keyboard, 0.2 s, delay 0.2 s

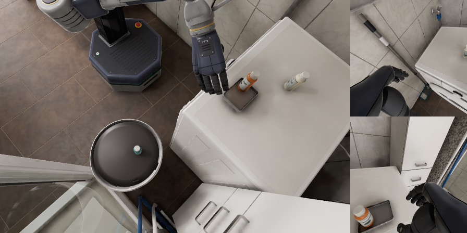R 165 482 265, 44 90 -5, 4 -8 -100, 56, tips 15 12 124, 21 82 126, 4 82 125, -13 83 122, -28 84 109. L 252 346 569, -8 99 -14, -95 -12 -28, 96, tips 15 12 123, 21 -106 124, 4 -106 125, -13 -107 122, -28 -104 102. Camera 1461, 7 95 29, 100 -8 0

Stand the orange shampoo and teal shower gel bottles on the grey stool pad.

R> d33 w15 q1
